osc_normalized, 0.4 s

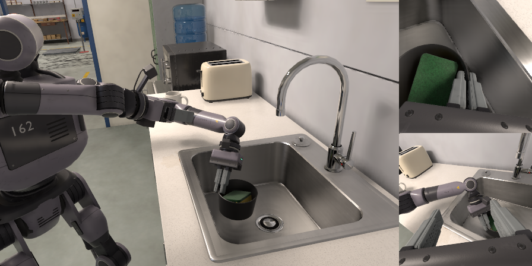R 513 188 1144, 15 90 -41, 98 -18 -1, 86. L 587 279 866, 9 -64 -76, -99 -13 -1, 8. Camera 1002 -413 1426, -52 75 -41, 83 55 -5

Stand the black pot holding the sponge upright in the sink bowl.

[0.000, 0.000, 0.000, 0.000, 0.000, 0.000, -0.82, 0.007, -0.018, -0.340, 0.000, 0.000, 0.000, 1.00]
